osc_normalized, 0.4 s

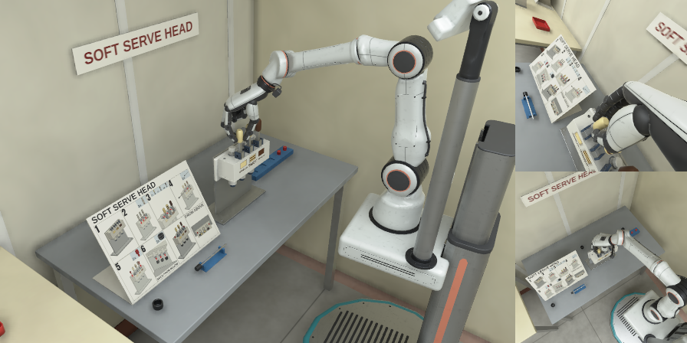R 619 55 348, 0 2 -100, 89 45 1, 13, tips 21 50 176, 34 85 178, 9 84 177, -14 61 79, -31 59 72. Base. Camera -150 1302 1128, 41 -74 -53, -87 -50 1

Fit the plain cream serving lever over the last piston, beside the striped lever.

[-0.008, 0.001, -0.008, 0.000, -0.037, 0.002, 1.00, -0.018, -0.100, 0.040, 0.012, 0.059, 0.023, 0.003, 0.038, 0.020, 0.000, 0.000, 0.000, 0.000, 0.000, 0.000, 0.000, 0.000, 0.000]
